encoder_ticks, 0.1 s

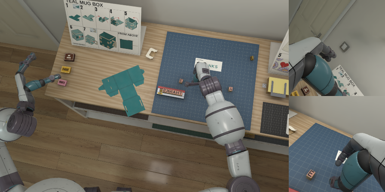R joints -36 101 72 97 82 -52 37, 780 -536 88, 3 21 -98, 98 -21 -1, 18, tips 22 31 153, 23 85 154, 9 54 93. L joints 111 38 -36 134 28 -104 129, 712 116 459, 75 -59 -30, -62 -78 -5, 119, tips 21 13 152, 30 -130 154, 6 -130 154. Torso joints 275. Base. Camera 303 -375 1483, 26 7 -96, 0 -100 -8
1636,3198,2869,3149,2986,1456,2472,18,22,31,153,23,85,154,9,54,93,3311,2486,1635,3567,2371,869,3514,119,21,13,152,30,-130,154,6,-130,154,275,0,0,2048

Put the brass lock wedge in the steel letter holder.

1635,3226,2875,3078,2964,1424,2391,18,21,31,153,23,85,154,9,55,92,3315,2484,1636,3565,2373,868,3513,119,21,13,152,30,-130,154,6,-130,154,272,0,0,2048
